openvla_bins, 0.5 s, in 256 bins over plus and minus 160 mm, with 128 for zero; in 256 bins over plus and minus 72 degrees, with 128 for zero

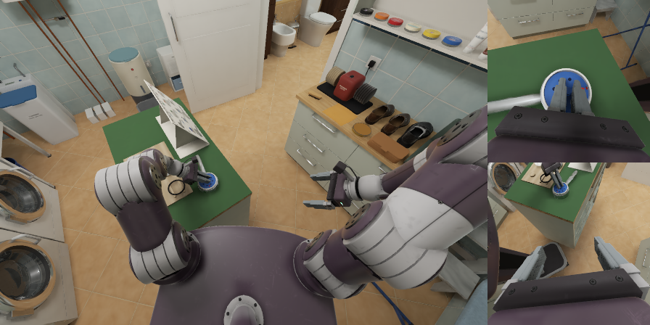R 235 96 625, -61 15 78, 40 -79 46, 94. L -185 84 919, 69 35 63, 10 83 -56, 15. Base. Camera 866, 0 -55 -83

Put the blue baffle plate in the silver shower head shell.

128 128 128 128 128 128 255 127 129 130 128 129 127 0 128 128 128
